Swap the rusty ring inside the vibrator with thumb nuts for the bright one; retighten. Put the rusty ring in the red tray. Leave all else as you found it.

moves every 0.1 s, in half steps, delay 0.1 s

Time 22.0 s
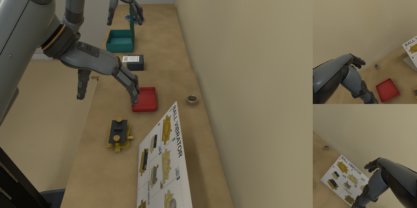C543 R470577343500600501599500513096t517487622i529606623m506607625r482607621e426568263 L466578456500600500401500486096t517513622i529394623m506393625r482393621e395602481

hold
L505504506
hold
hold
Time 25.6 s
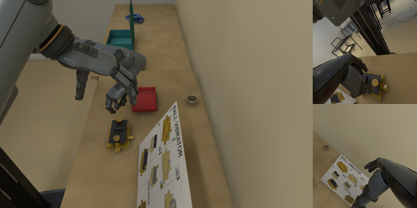C543 R471577343500600500599500513096t517487622i529606623m506607625r482607621e426568262 L455664421500600500578500563041t517482624i526425625m506425624r487460567e399613474

L494536483500534500500e526492483
L497518492500518498500
L498506498
hold
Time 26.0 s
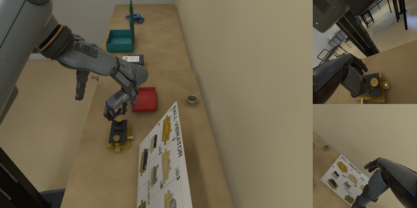C543 R471577343500600500599500513096t517487622i529606623m506607625r482607621e426568262 L454669419500600500587500549041t517482624i526425625m506425624r487460567e403612471

hold
L503510508
L503522514
L503532510
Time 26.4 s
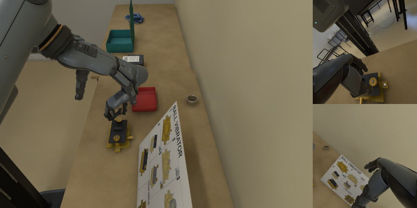C543 R471577343500600500599500513096t517487622i529606623m506607625r482607621e426568262 L455671421500600500587500549041t517482624i526425625m506425624r487460567e402613471

L500536504t500497500i500503500m500502500
L500534502502500500500t500491500i499508500m500508501
L500526500t500488500i499512500m500511501
L500514498500500500500t500499500i500501500m500501500
